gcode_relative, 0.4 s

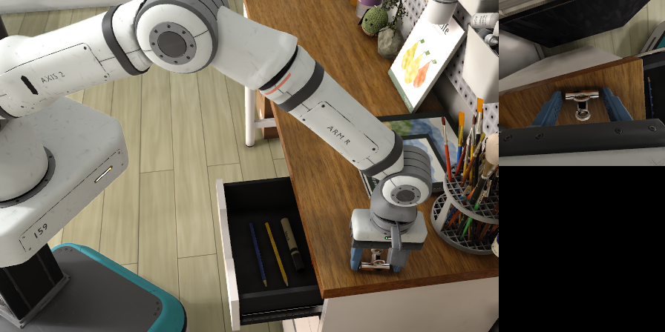R 683 233 154, -1 0 -100, -88 -48 1, 62. Camera 754 -302 905, -37 59 -72, 85 52 -1

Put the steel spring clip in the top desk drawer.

G91 G1 X-0.7 Y0.0 Z-0.8 A0.2 B-0.3 C0.1 S40.6
